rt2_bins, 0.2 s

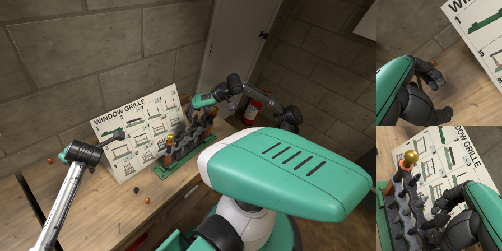R 436 -195 234, 5 2 -100, 70 71 5, 24, tips 16 27 124, 24 65 126, 7 66 125, -9 40 61, -21 38 58. L 523 235 214, 1 -1 -100, -100 1 -1, 35, tips 15 -22 124, 24 -72 125, 6 -72 125, -10 -40 66, -22 -39 59. Base. Camera 98 321 815, 41 -57 -71, -71 -69 15

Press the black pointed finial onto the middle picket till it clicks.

0 128 128 128 128 128 128 188 128 129 128 128 128 128 128 128 128 128 127 128 127 129 130 128 128 128 128 128 128 162 128 128 128 128 128 128 128 128 128 128 128 128 128 128 128 128 128 128
